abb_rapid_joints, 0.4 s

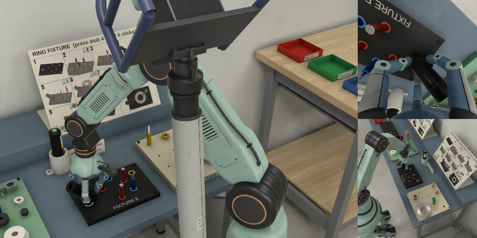R joints -31 28 106 -3 38 -57, 398 259 39, -1 4 -100, 1 100 4, 36, tips 0 -21 145, 25 15 146, -24 14 146. Torso joints 276. Base. Camera -555 562 978, 69 -45 -57, -53 -85 2
MoveAbsJ [-30.8,28.3,106.1,-2.9,38.0,-56.8], vmax, fine, tool0;
g_MoveTo 36.3;
Set_thumb [0.0,-21.3,144.8];
Set_index [24.9,14.8,145.6];
Set_middle [-24.1,14.4,145.6];
Set_torso [275.8];
Set_base [0.0,0.0,0.0];

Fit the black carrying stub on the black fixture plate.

MoveAbsJ [-30.7,29.2,106.3,-2.9,36.9,-56.8], vmax, fine, tool0;
g_MoveTo 21.7;
Set_thumb [0.0,0.7,133.8];
Set_index [-14.0,-3.2,119.6];
Set_middle [13.9,-2.6,120.6];
Set_base [0.0,-0.1,0.0];
